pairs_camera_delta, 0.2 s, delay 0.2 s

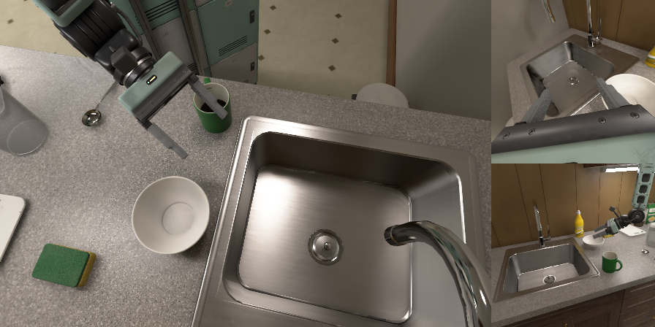R -74 -54 458, 70 68 20, -65 73 -22, 86. Camera 753, -3 -36 -93

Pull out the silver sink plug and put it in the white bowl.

position x=+80 y=+58 z=+39 rotation rx=+2.7 ry=-2.6 rz=+3.2 grip=-18
